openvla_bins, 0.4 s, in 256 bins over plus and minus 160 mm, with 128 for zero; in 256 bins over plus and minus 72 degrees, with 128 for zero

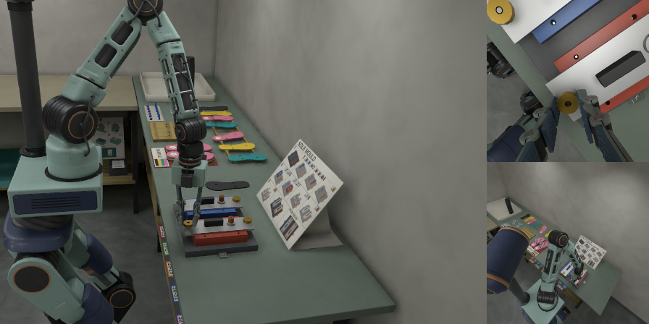R -163 167 1378, -7 91 42, 99 10 -4, 26. Base. Camera 1559, 8 -91 -41

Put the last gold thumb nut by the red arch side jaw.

128 129 128 127 132 130 77 128 128 128
